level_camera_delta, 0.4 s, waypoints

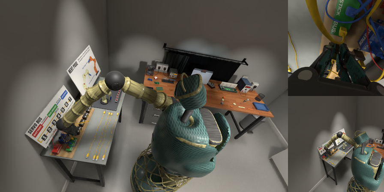R -413 1083 586, 2 96 29, -100 0 9, 13. Base. Camera 1140, 10 70 71, 99 -15 0

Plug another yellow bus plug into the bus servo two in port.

R500500500499499500515 B500500500
